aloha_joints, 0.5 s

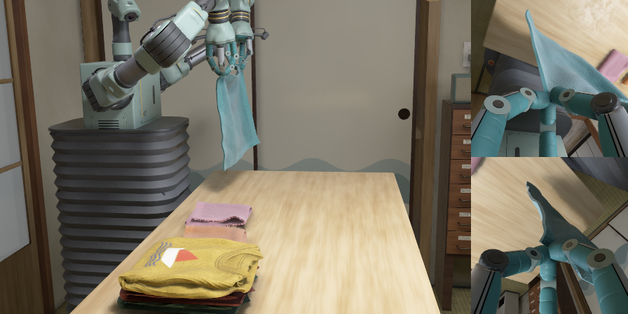R joints 114 39 -69 106 -102 129 113, 388 -136 1202, 0 26 -96, -17 95 26, 0, tips 0 -7 142, 8 2 143, -8 3 143. L joints 120 39 -76 105 -95 122 3, 391 125 1205, 0 -26 -97, 85 -51 14, 2, tips 0 9 145, 4 -6 142, -7 -7 143. Torso joints 331. Base. Camera 737 -1786 1290, -19 96 -20, 98 18 -3
[2.087, 0.676, -1.329, 1.832, -1.667, 2.123, 0.055, 0.01, 0.000, 0.009, 0.145, 0.004, -0.006, 0.142, -0.007, -0.007, 0.143, 1.995, 0.688, -1.198, 1.849, -1.774, 2.249, 1.973, 0.00, 0.000, -0.007, 0.142, 0.008, 0.002, 0.143, -0.008, 0.003, 0.143, 0.331, 0.000, 0.000, 0.000]

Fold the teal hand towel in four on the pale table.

[2.087, 0.675, -1.329, 1.832, -1.667, 2.123, 0.054, 0.08, 0.000, -0.009, 0.133, -0.012, 0.007, 0.127, 0.014, 0.008, 0.127, 1.995, 0.688, -1.198, 1.848, -1.774, 2.249, 1.973, 0.08, 0.000, 0.007, 0.134, -0.015, -0.008, 0.126, 0.014, -0.008, 0.126, 0.331, 0.000, 0.000, 0.000]
